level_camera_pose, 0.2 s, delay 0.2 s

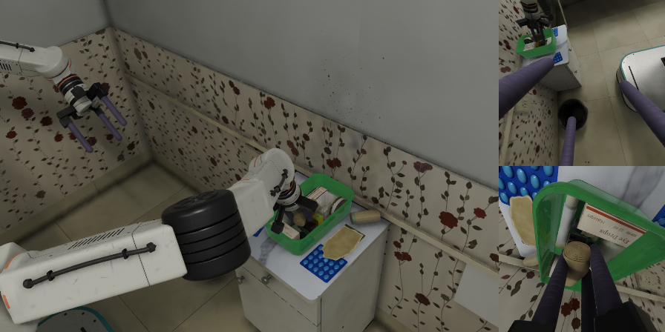R 54 848 792, 28 92 28, -88 36 -31, 35. L -447 640 937, 55 66 -50, -70 4 -71, 116. Camera 1430, -7 64 76, 99 10 0
R513712448528592528412536469035 L388660484555566450430504429116

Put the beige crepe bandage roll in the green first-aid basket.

R513715448528592528412536469027 L388660484555566449430504429116
